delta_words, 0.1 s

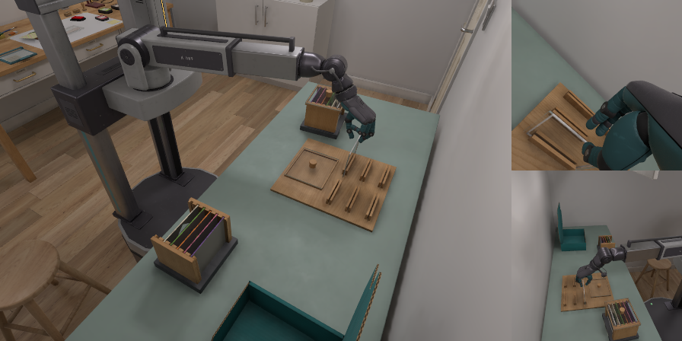R 322 610 807, -5 99 -11, 87 -1 -50, 16, tips 14 32 122, 24 63 123, 6 63 122, -8 32 78, -18 32 70. Base. Camera 747, 0 69 73, 100 0 0

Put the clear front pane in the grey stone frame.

R left 1 up 1 near 2 open 1t500501500i500500500r500500499l500500500 B500500500
